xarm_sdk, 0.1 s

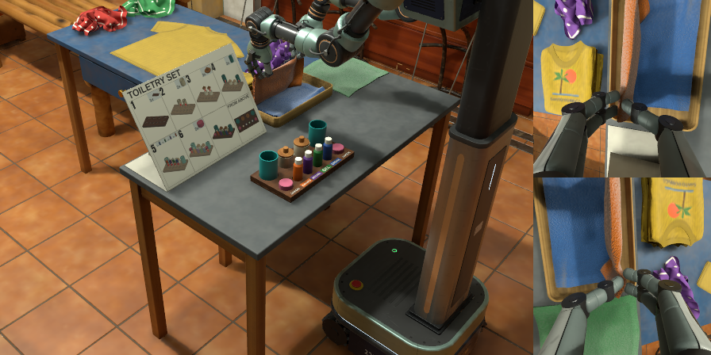R 623 -95 129, 25 25 -93, 97 1 26, 0, tips 0 -6 142, 12 9 146, -12 9 145. L 622 102 128, 26 -25 -93, -96 -1 -26, 2, tips 0 8 143, 12 -11 146, -12 -11 146. Base. Camera -670 1475 1117, 54 -59 -60, -73 -68 1
right.set_servo_cartesian([623.5, -95.4, 128.9, 164.4, -14.0, 94.3])
right.set_gripper_position(0)
right.move_thumb(0.0, -6.4, 142.3)
right.move_index(11.5, 9.4, 145.7)
right.move_middle(-11.5, 9.4, 145.5)
left.set_servo_cartesian([622.1, 102.4, 128.5, -164.3, -14.1, -93.5])
left.set_gripper_position(11)
left.move_thumb(0.0, 7.6, 143.0)
left.move_index(11.5, -10.9, 146.0)
left.move_middle(-11.5, -11.3, 146.0)
base.move(0.0, 0.0, 0.0)

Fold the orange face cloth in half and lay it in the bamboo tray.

right.set_servo_cartesian([623.5, -95.4, 129.1, 164.3, -14.0, 94.3])
right.move_thumb(0.0, 7.4, 135.2)
right.move_index(11.5, -3.9, 139.7)
right.move_middle(-11.5, -2.8, 139.9)
left.set_servo_cartesian([622.0, 102.4, 128.7, -164.3, -14.1, -93.5])
left.set_gripper_position(0)
left.move_thumb(0.0, -6.7, 135.6)
left.move_index(11.5, 4.0, 139.5)
left.move_middle(-11.5, 2.6, 139.9)
